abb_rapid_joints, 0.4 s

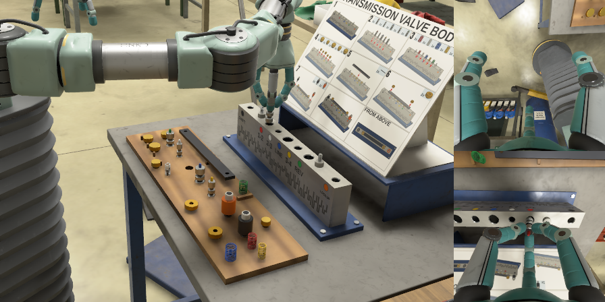R joints 89 51 -77 73 -139 126 124, 564 -406 156, 0 0 -100, 84 54 0, 12, tips 0 -15 146, 11 7 146, -12 7 146. L joints 113 30 -88 105 -109 121 -54, 439 109 281, 0 0 -100, 0 -100 0, 142, tips 0 82 147, 71 -41 147, -71 -41 147. Torso joints 376. Base. Camera -411 -1007 644, 71 52 -48, 61 -79 4
T_ROB_R: MoveAbsJ [89.1,50.6,-77.4,73.2,-138.7,126.3,124.5], vmax, fine, tool0;
T_ROB_R: g_MoveTo 11.6;
T_ROB_R: Set_thumb [0.0,-15.0,146.3];
T_ROB_R: Set_index [11.0,6.6,146.3];
T_ROB_R: Set_middle [-11.9,6.6,146.4];
T_ROB_L: MoveAbsJ [112.9,29.7,-87.7,105.1,-108.7,120.8,-54.0], vmax, fine, tool0;
T_ROB_L: g_MoveTo 142.1;
T_ROB_L: Set_thumb [0.0,82.0,146.6];
T_ROB_L: Set_index [71.1,-41.1,146.5];
T_ROB_L: Set_middle [-71.1,-41.1,146.5];
Set_torso [376.4];
Set_base [0.0,0.0,0.0];

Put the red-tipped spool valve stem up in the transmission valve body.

T_ROB_R: MoveAbsJ [87.7,50.2,-76.9,72.6,-138.6,124.9,125.0], vmax, fine, tool0;
T_ROB_R: g_MoveTo 0.0;
T_ROB_R: Set_thumb [0.0,-5.9,142.3];
T_ROB_R: Set_index [-1.4,-0.3,139.3];
T_ROB_R: Set_middle [0.3,-0.9,139.3];
Set_base [0.0,0.1,0.0];
